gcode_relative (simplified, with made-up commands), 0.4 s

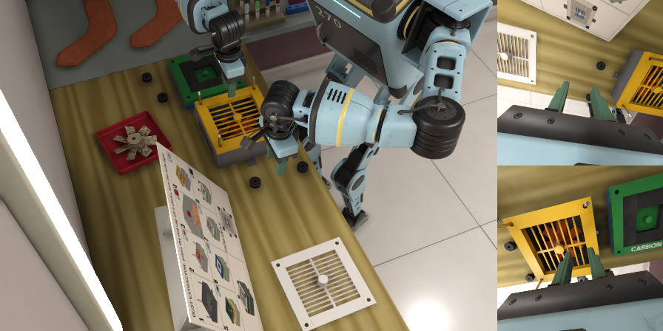R 414 -115 144, 1 0 -100, -32 -95 0, 29. L 509 176 185, 0 -1 -100, -32 -95 0, 41. Base. Camera 1068 720 1240, -39 -44 -81, -76 65 0

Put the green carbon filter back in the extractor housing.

T1 G91 G1 X-22.0 Y-78.3 Z-31.0
